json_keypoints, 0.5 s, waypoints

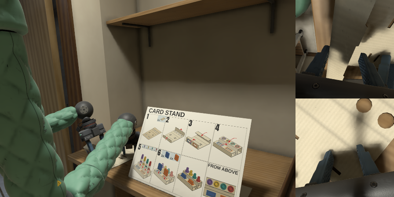R 659 10 18, 34 34 -88, 70 -71 0, 45. L 527 77 54, 6 -35 -93, 99 -9 10, 55. Base. Camera -34 -711 464, 75 63 -18, 63 -77 -6
{"right": {"points": [617.7, -30.6, 122.8, 636.1, 33.1, 17.7, 681.6, -12.7, 17.8]}, "left": {"points": [519.3, 118.6, 165.9, 564.1, 73.0, 57.7, 489.9, 80.1, 49.9]}, "base": [0.0, 0.0, 0.000]}

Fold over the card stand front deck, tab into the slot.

{"right": {"points": [617.4, -29.5, 109.0, 634.0, 33.0, 2.9, 679.9, -12.4, 3.0]}, "left": {"points": [530.4, 117.7, 166.9, 583.5, 71.0, 63.1, 511.0, 77.9, 49.4]}, "base": [0.3, -0.3, 0.000]}
